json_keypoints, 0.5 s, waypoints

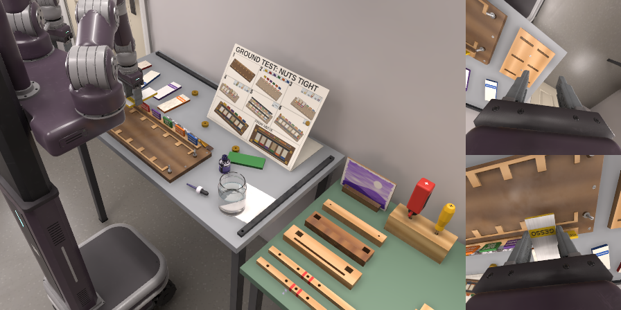R 338 112 907, 1 -1 -100, 0 100 -1, 49. L 239 406 1005, 0 0 -100, -42 91 0, 56. Base. Camera -353 -1056 1828, 54 50 -68, 70 -72 2
{"right": {"points": [336.8, 112.2, 1026.8, 338.0, 77.1, 907.0, 337.9, 146.0, 906.6]}, "left": {"points": [239.3, 405.6, 1125.1, 223.2, 440.4, 1005.2, 255.2, 371.6, 1005.0]}, "base": [0.0, 0.0, 0.000]}

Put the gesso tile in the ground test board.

{"right": {"points": [252.0, 163.3, 997.2, 252.2, 133.5, 877.3, 252.0, 192.5, 877.1]}, "left": {"points": [238.8, 406.1, 1125.1, 222.8, 440.7, 1005.2, 254.8, 371.9, 1005.0]}}
